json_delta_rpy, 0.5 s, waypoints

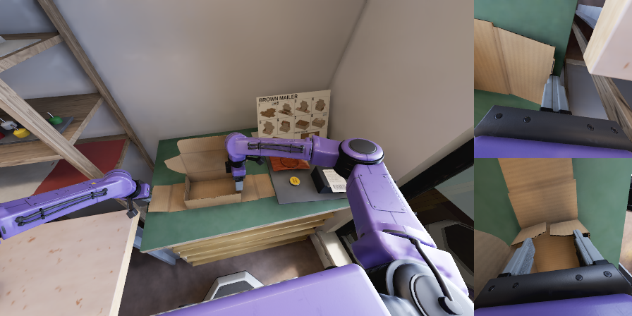R 498 -92 87, -2 0 -100, -100 5 2, 69. L 524 303 22, 24 -4 -97, 5 100 -3, 0. Base. Head -11 49. Camera 125 -15 665, 65 -13 -75, -20 -98 0

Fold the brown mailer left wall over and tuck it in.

{"right": {"position": {"x": -0.2, "y": 0.0, "z": -8.9}, "rotation": {"roll": 0.2, "pitch": -0.2, "yaw": -0.2}}, "left": {"position": {"x": -0.8, "y": -31.6, "z": 61.5}, "rotation": {"roll": -19.3, "pitch": -4.0, "yaw": 1.5}}}
